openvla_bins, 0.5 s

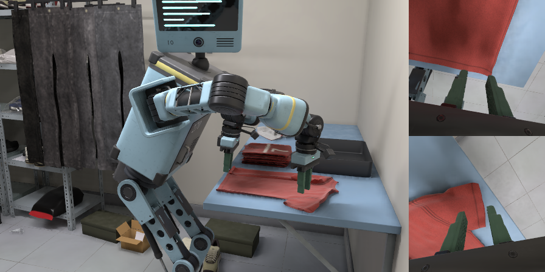R 322 167 1221, 0 97 23, -65 18 -74, 32. L 85 114 1384, -8 96 27, -29 24 -93, 29. Base. Camera 1361, 0 -97 -25

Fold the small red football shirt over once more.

129 134 129 128 129 127 67 123 140 119 127 128 128 61 128 128 128
